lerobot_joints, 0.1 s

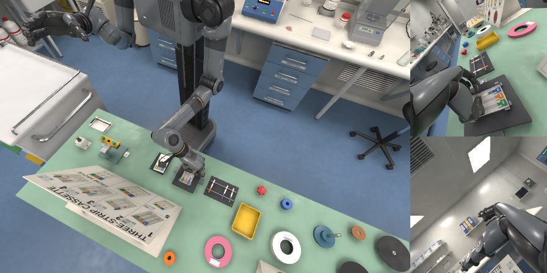R joints 3 15 -35 137 -33 -29 115, 487 -12 504, 50 86 11, 78 -50 38, 96, tips 17 -13 122, 29 106 124, 6 107 125, -18 107 121. L joints 3 8 -3 89 -29 -100 112, 457 404 18, 10 4 -99, 34 -94 0, 1, tips 17 -34 107, 25 -58 109, 6 -44 72, -13 -41 64. Torso joints 773. Camera 683 571 825, -44 -25 -87, -56 83 5
{"right_j1.pos": 2.8, "right_j2.pos": 15.1, "right_j3.pos": -34.5, "right_j4.pos": 136.9, "right_j5.pos": -33.2, "right_j6.pos": -28.9, "right_j7.pos": 115.0, "right_grip.pos": 100, "right_thumb_x.pos": 16.8, "right_thumb_y.pos": -12.7, "right_thumb_z.pos": 121.9, "right_index_x.pos": 29.1, "right_index_y.pos": 105.9, "right_index_z.pos": 123.5, "right_middle_x.pos": 5.6, "right_middle_y.pos": 107.0, "right_middle_z.pos": 124.6, "right_ring_x.pos": -18.0, "right_ring_y.pos": 106.8, "right_ring_z.pos": 121.1, "left_j1.pos": 2.7, "left_j2.pos": 7.5, "left_j3.pos": -2.7, "left_j4.pos": 88.8, "left_j5.pos": -29.1, "left_j6.pos": -100.0, "left_j7.pos": 111.7, "left_grip.pos": 1, "left_thumb_x.pos": 17.3, "left_thumb_y.pos": -33.8, "left_thumb_z.pos": 107.4, "left_index_x.pos": 25.0, "left_index_y.pos": -58.4, "left_index_z.pos": 108.9, "left_middle_x.pos": 5.6, "left_middle_y.pos": -43.6, "left_middle_z.pos": 71.6, "left_ring_x.pos": -13.2, "left_ring_y.pos": -40.6, "left_ring_z.pos": 63.9, "t1.pos": 772.9}

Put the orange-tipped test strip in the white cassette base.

{"right_j1.pos": 2.8, "right_j2.pos": 15.1, "right_j3.pos": -34.5, "right_j4.pos": 136.9, "right_j5.pos": -33.2, "right_j6.pos": -28.9, "right_j7.pos": 115.0, "right_grip.pos": 100, "right_thumb_x.pos": 16.8, "right_thumb_y.pos": -12.7, "right_thumb_z.pos": 121.9, "right_index_x.pos": 29.1, "right_index_y.pos": 105.9, "right_index_z.pos": 123.5, "right_middle_x.pos": 5.6, "right_middle_y.pos": 107.0, "right_middle_z.pos": 124.6, "right_ring_x.pos": -18.0, "right_ring_y.pos": 106.8, "right_ring_z.pos": 121.1, "left_j1.pos": 2.6, "left_j2.pos": 7.7, "left_j3.pos": -2.4, "left_j4.pos": 89.9, "left_j5.pos": -29.1, "left_j6.pos": -100.6, "left_j7.pos": 110.9, "left_grip.pos": 1, "left_thumb_x.pos": 17.3, "left_thumb_y.pos": -33.9, "left_thumb_z.pos": 107.4, "left_index_x.pos": 24.7, "left_index_y.pos": -58.7, "left_index_z.pos": 109.0, "left_middle_x.pos": 5.6, "left_middle_y.pos": -43.7, "left_middle_z.pos": 72.2, "left_ring_x.pos": -13.3, "left_ring_y.pos": -40.7, "left_ring_z.pos": 64.5, "t1.pos": 772.9}
